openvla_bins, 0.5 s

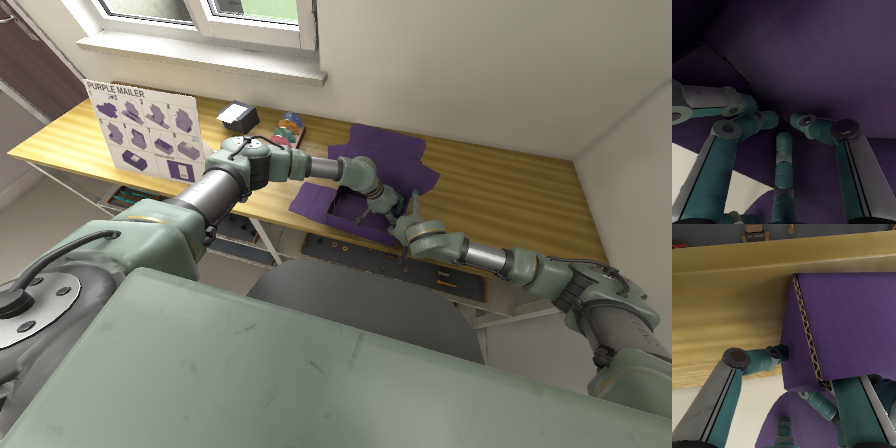R 214 6 717, 7 -12 99, -68 -73 -4, 72, tips 0 -1 141, 19 10 151, -95 56 130. L 198 -27 753, 57 45 69, -75 -6 65, 16, tips 0 17 146, 14 -7 146, -14 -8 147. Base. Head 15 59. Camera 659, 0 -51 -86

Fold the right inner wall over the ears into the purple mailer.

128 128 128 128 128 128 107 128 128 128 128 128 128 128 128 128 88 97 98 128 128 128 55 128 127 128 128 127 128 128 130 128 128 128 128 128 128
